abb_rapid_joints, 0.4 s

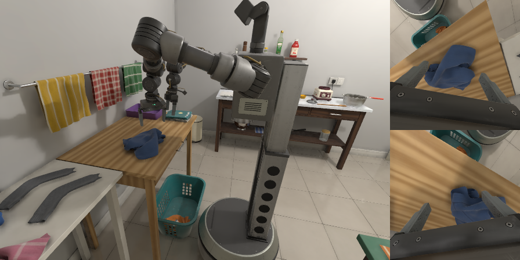R joints 98 24 -106 103 -70 -1 130, 536 -153 291, 11 8 -99, -62 78 0, 110. L joints 113 19 -124 106 -53 10 130, 531 135 331, 9 -10 -99, 72 69 -1, 110. Torso joints 794. Base. Camera 129 993 714, 18 -89 -42, -98 -21 2
T_ROB_R: MoveAbsJ [97.9,24.4,-106.4,102.8,-69.7,-1.0,129.6], vmax, fine, tool0;
T_ROB_R: g_MoveTo 110.0;
T_ROB_L: MoveAbsJ [113.3,18.8,-123.6,106.0,-53.2,9.7,129.8], vmax, fine, tool0;
T_ROB_L: g_MoveTo 110.0;
Set_torso [794.0];
Set_base [0.0,0.0,0.0];

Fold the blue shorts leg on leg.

T_ROB_R: MoveAbsJ [97.4,21.6,-107.6,97.2,-68.7,1.5,117.1], vmax, fine, tool0;
T_ROB_R: g_MoveTo 70.0;
T_ROB_L: MoveAbsJ [113.3,18.8,-123.6,105.9,-53.2,9.8,129.8], vmax, fine, tool0;
Set_base [0.2,0.0,0.0];
